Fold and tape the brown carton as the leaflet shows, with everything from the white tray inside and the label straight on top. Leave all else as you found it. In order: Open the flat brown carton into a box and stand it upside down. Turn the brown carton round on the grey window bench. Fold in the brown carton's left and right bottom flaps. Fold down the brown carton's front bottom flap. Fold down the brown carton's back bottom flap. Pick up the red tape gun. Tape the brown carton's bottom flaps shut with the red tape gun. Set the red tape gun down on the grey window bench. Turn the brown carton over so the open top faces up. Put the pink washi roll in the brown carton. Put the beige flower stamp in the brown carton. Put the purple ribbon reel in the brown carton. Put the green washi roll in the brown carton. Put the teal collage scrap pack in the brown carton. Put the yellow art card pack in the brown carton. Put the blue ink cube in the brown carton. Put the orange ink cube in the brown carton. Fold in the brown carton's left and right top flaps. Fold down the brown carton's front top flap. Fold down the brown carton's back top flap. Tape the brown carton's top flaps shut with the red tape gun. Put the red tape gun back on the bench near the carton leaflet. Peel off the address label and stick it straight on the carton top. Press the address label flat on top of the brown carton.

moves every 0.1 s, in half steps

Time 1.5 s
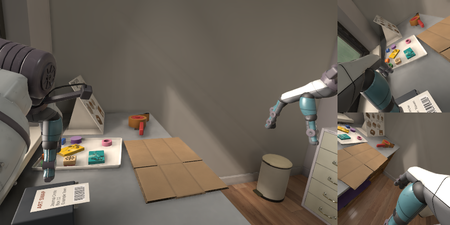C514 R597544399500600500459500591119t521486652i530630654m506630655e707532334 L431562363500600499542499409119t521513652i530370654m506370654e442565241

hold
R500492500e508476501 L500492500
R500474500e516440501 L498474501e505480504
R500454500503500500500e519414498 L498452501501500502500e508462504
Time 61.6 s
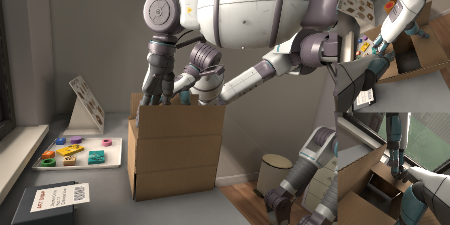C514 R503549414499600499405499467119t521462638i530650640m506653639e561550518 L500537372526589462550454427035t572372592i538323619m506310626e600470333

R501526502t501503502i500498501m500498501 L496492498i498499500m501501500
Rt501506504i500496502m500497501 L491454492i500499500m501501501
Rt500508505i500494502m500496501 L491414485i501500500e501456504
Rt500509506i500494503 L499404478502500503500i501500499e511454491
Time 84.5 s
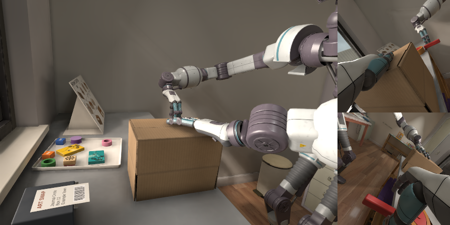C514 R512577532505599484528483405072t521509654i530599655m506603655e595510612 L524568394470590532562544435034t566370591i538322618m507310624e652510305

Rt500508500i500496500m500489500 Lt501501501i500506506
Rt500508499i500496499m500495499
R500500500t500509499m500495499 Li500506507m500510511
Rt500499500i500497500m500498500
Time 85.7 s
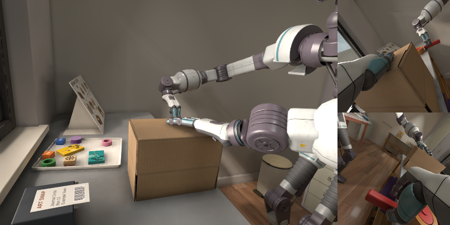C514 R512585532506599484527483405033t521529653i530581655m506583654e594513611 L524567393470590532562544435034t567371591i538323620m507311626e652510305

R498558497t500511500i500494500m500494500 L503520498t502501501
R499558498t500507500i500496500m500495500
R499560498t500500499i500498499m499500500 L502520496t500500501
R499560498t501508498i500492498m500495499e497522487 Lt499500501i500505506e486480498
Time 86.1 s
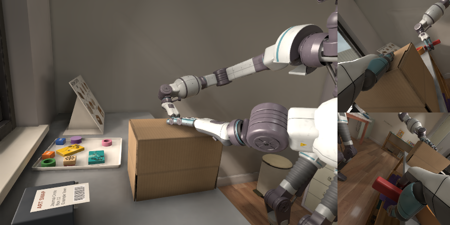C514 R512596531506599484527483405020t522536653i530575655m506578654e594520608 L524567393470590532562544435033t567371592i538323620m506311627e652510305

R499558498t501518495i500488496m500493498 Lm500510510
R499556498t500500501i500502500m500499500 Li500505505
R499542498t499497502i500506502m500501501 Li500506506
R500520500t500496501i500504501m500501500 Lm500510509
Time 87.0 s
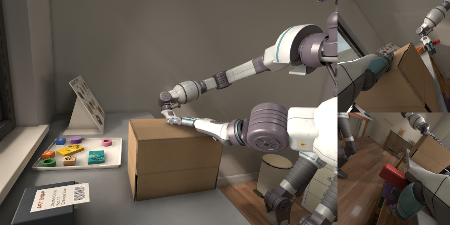C514 R512607531506599485527484405014t521535653i530568653m506570653e593524605 L524567393470590532562544435033t567370592i537323620m506311626e652509305

Rt495473501i500486494m501487493 Lm501509509
Rt497481500i499487492m501488491
Rt498486499i499488492m500488491
Rt498490500i498488492m500488491
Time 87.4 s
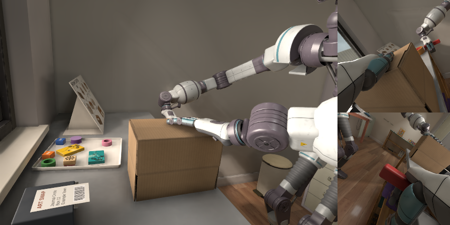C514 R512607531506599485527484405023t516508654i529550642m507553641e594524605 L524567393470590532562543435033t567370592i537323619m506311626e652509305

Rt499493500i499488491m500489490
Rt499494499i500491492m501490489
Rt499493499m501492490
Rm500495492
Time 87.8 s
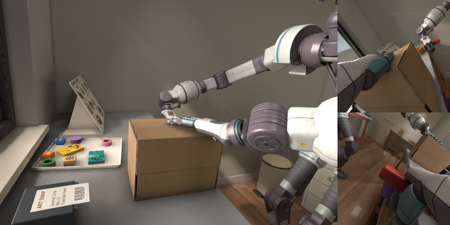C514 R512607531506599485527484405020t515500653i529539634m507541630e594524605 L524567393470590532562543435033t567370592i537323619m506311626e652509305

Rm500497493
Rm500498495
Ri499500499m500505500 Li501504505m501508509
Ri499502499m500500495
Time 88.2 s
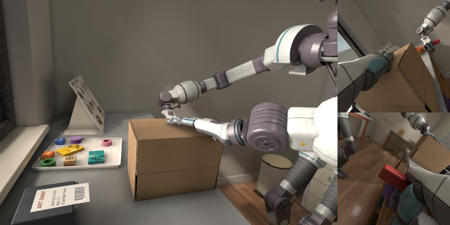C514 R512607531506599485527484405023t514494653i529538632m508537621e594524605 L524567393470590532562543435033t567370592i537323619m506311626e652509305

Rm500499494
Rm500497493 L500520497492502493500
Ri500501500m500499494
Rm500500495
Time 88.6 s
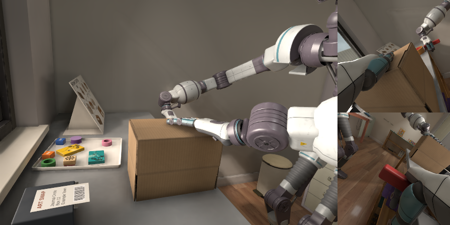C514 R513607531506599485527484405023t514495653i528540632m508536614e594524605 L524567393470590531562543434034t567370592i538323619m506310626e651509305

Rm500500496
Rm500501496
Rm500501496 Li501504504
Rm500501496 Lm501509509
Rm500501496
Rm500501496
Rm500501496
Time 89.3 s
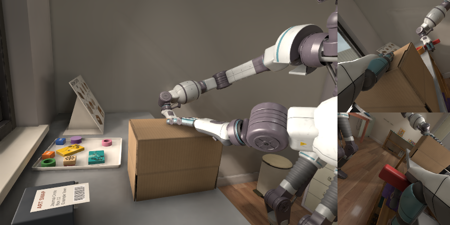C514 R512607531506599485527484405024t514495653i528541632m508538605e594524605 L524567393470590531562543434033t567370592i538323619m506310626e651509305

Ri500501498m500503498
Ri500500497m500501496
Ri500498496m500501496
Ri500498495m500501495
Rm500502496
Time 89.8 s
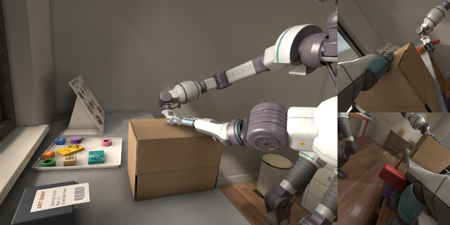C514 R512607531506599485527484405025t514495653i528539626m508541597e594524605 L524567393470590531562543434033t567370592i538323619m506310626e651509305

Ri500499496m500502496 Li500504505
Ri500499496m500502496
Ri500499496m500502496
Ri500499496m500502497
Ri500499496m500502497
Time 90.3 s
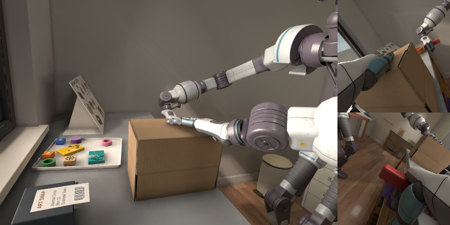C514 R512607531506599485527484405026t514495653i528538619m508544591e594524605 L524567393470590531562543434033t567370592i538323619m506310626e651509305

Ri500499496m500502497 Li501504504m500509510
Ri500500496m500502497
R497502500i500500496m500502497
Ri501502498
Ri500500496m501500499 Lm501509509
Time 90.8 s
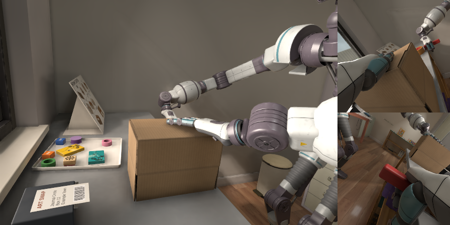C514 R512607531506599485526484405027t514495653i529538614m508546589e593525605 L524567393470590531562543434033t567370592i538323619m506310626e652509305

Ri499500495m501499500
Ri499499495m500498501
Ri500500495m500498501
Ri500500496m499499502 Li500504505
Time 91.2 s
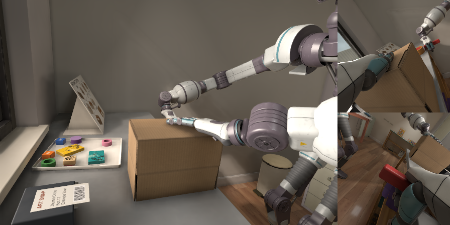C514 R512607531506599485526484405025t514495653i528538607m508543591e593525605 L524567393470590531562543434033t567370592i538323619m506310626e651509305

Ri500501496m499500501
Ri500501496m499501500
Ri500501496m500501499 Li500504504
Ri500501496
Ri500501496m501501499
Ri500501496m501502499
Ri500501496m501502498
Ri501502497
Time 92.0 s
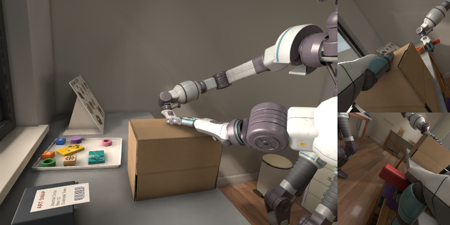C514 R512607531506599485526484405027t514495653i528540597m508545590e593525605 L524567393470590531562543434033t567370592i537323619m506310626e651509305

Ri501502496
Ri501502496m499499500 Li501504505
Ri500501496m498498501
Ri500501496m498498502 Lm501510510
Ri500502496
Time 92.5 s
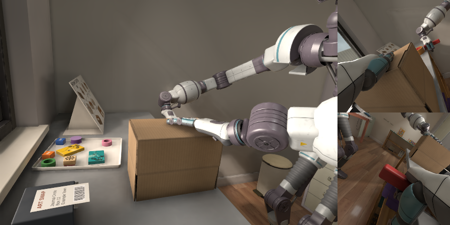C514 R512607531506599485526484405028t514495653i529543591m507544591e594525605 L524567393470590531562543434033t567370592i538322619m506310626e651509305

Ri500502497m500500501 Li501504504
Ri500503497m501501499
Ri500503497 Lt500500501
Lt499500500i500504504
Ri500502497 Lt499500500
Ri500502497 Lt498500500
Ri500502497 Lt497499501m500509510
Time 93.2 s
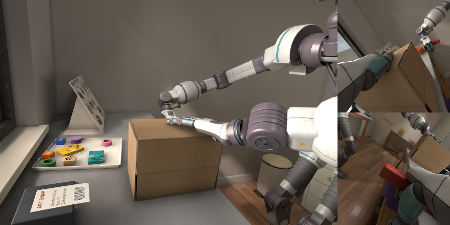C514 R512607531506599485526484405030t514495653i529546586m507544590e594525605 L524567393470590532562543434033t566370591i538323619m506310626e651509305

Ri501502497m500502496
Ri501502496m500501494
Rm500501494 Lt501501501
Rm500501494 Lm501510510
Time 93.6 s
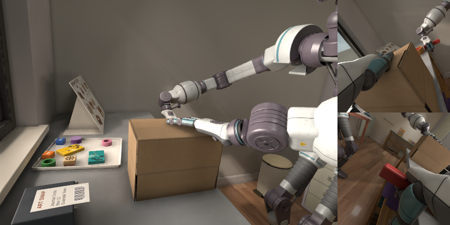C514 R512607531506599485526484405031t514495653i530547585m507546585e594525605 L524567393470590531562543434033t566370591i537323619m506310626e652509305

Ri500502496m500501494 Lt503502501
Rm501502495
Rm501503497 Lt502501501i500504505
Rm500504499 Lt503502501
hold
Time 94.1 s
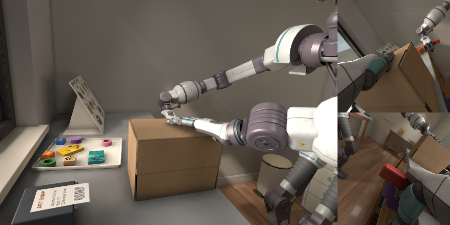C514 R512607531506599485526484405032t514495653i529547585m508548580e594525605 L524567393470590532562543434033t567370592i538323619m507310626e651509305

Lt501501501
Rt495501499i500503497m500503500 Lt499500501
Rm500504500
Rm500505500
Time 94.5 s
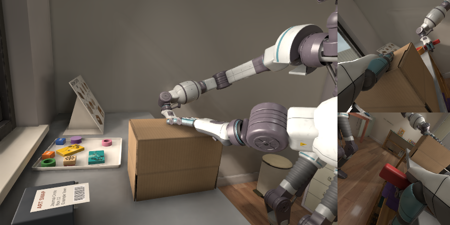C514 R512607531506599485526484405033t512495653i529548585m508549580e594525605 L524567393470590532562543434033t567370592i538323619m506310626e652509305

R499500498t499499499i501502496 Lt499500501
R499468498t499500500i501501495m500504500
R497426500499500498500
R499396496496500498500 Lt500501501
